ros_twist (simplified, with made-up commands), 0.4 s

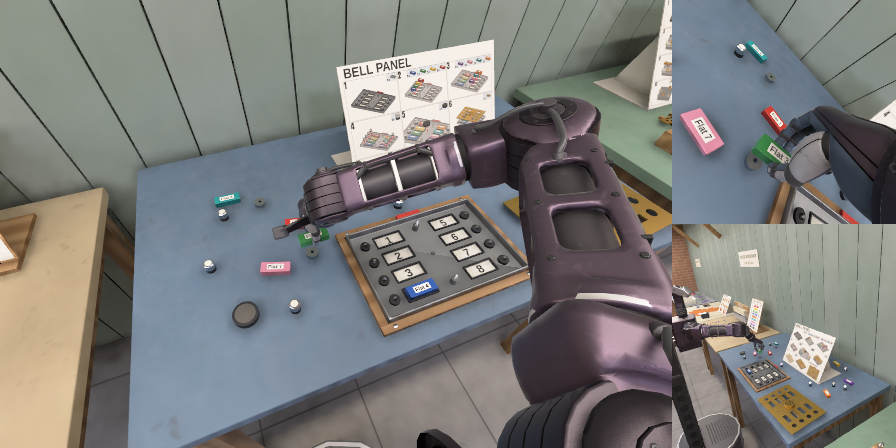R 510 -131 72, -4 -4 -100, 100 -2 -4, 19, tips 13 24 104, 20 55 105, 5 56 105, -8 34 48, -18 34 44. Base. Camera 124 -31 562, 61 -24 -76, -36 -93 0

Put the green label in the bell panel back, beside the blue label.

twist: {linear: {x: -0.140, y: -0.198, z: 0.000}, angular: {x: -0.06, y: 0.07, z: 0.05}}
gripper: {position: 0.004}
thumb: {thumb_x: 0.000, thumb_y: 0.000, thumb_z: 0.000}
index: {index_x: 0.000, index_y: 0.000, index_z: 0.000}
middle: {middle_x: 0.000, middle_y: 0.000, middle_z: 0.000}
ring: {ring_x: 0.000, ring_y: 0.000, ring_z: 0.000}
little: {little_x: 0.000, little_y: 0.000, little_z: 0.000}
cmd_vel: {linear: {x: 0.000, y: 0.000}, angular: {z: 0.000}}
